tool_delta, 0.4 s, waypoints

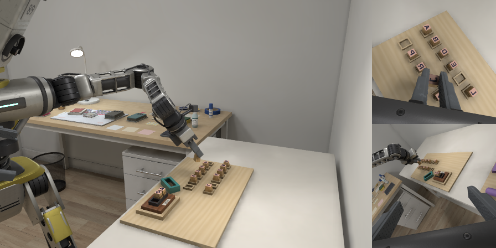R -362 231 547, 74 42 53, 37 40 -84, 110. L 39 397 941, 53 82 21, 35 0 -94, 17. Base. Camera 508, 0 30 95, 100 1 0

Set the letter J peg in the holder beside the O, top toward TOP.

R500500500 L479546485465492553483 B500500500
